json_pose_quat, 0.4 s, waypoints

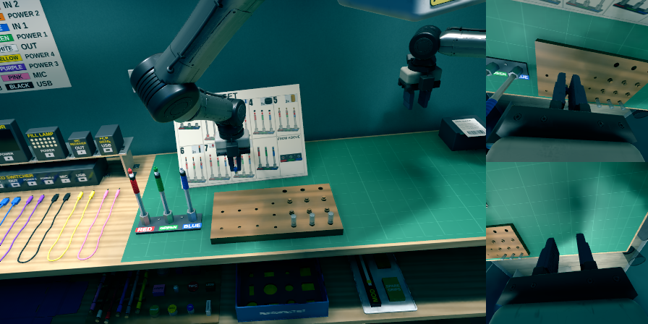R 210 -260 249, 0 0 -100, -39 -92 0, 32. L 386 246 139, 0 0 -100, -47 -88 0, 9. Base. Camera -465 608 770, 75 -34 -56, -47 -88 -9
{"right": {"position": [0.210, -0.260, 0.249], "rotation": [0.000, -0.980, 0.199, 0.000], "gripper": 0.032}, "left": {"position": [0.386, 0.246, 0.139], "rotation": [0.001, -0.971, 0.240, -0.002], "gripper": 0.009}, "base": [0.000, 0.000, 0.000]}

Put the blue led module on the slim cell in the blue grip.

{"left": {"position": [0.391, 0.332, 0.194], "rotation": [0.001, -0.971, 0.237, -0.001], "gripper": 0.007}}
